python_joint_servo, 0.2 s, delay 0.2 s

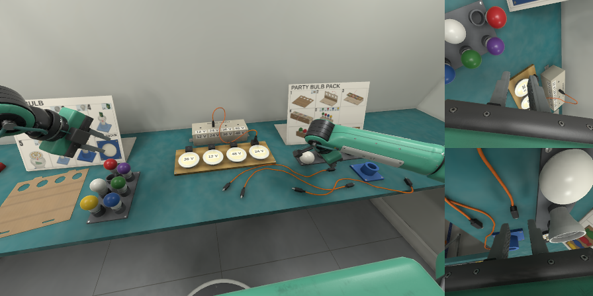R joints 79 71 -90 114 -126 106 -51, 507 -512 57, 4 -60 -80, 100 4 2, 28. L joints 75 68 -56 124 -99 80 -66, 553 292 219, 49 -24 -84, 72 -43 54, 28. Torso joints 542. Base. Camera 136 -13 539, 73 -11 -68, -15 -99 0
right.servo_j([1.384, 1.246, -1.563, 1.990, -2.204, 1.850, -0.889])
right.gripper.move(0.028)
left.servo_j([1.310, 1.192, -0.985, 2.160, -1.734, 1.396, -1.155])
left.gripper.move(0.028)
torso.move(0.542)
base.move(0.000, 0.000, 0.000)

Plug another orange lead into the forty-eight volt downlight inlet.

right.servo_j([1.329, 1.266, -1.595, 1.957, -2.267, 1.781, -0.894])
